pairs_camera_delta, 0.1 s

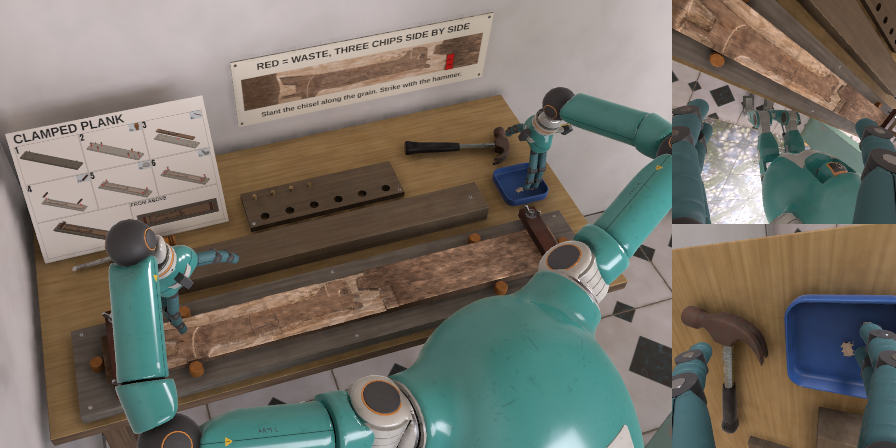R 450 -161 1897, -15 42 89, 27 89 -38, 126, tips 0 -75 145, 12 75 147, -12 74 147. L -229 116 1355, 32 37 87, 63 -77 10, 126, tips 0 75 145, 12 -74 147, -12 -75 147. Base. Camera 1376, 0 -64 -77

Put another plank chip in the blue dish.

R: position x=+2 y=-2 z=+6 rotation rx=-2.1 ry=-0.3 rz=+0.2 thumb thumb_x=+0 thumb_y=+0 thumb_z=+0 index index_x=+0 index_y=-1 index_z=+0 middle middle_x=+0 middle_y=+0 middle_z=+0 | L: position x=+0 y=+0 z=+0 thumb thumb_x=+0 thumb_y=+1 thumb_z=+0 index index_x=+0 index_y=+0 index_z=+0 middle middle_x=+0 middle_y=-1 middle_z=+0 | base forward=+0 left=+0 turn_left=+0.0
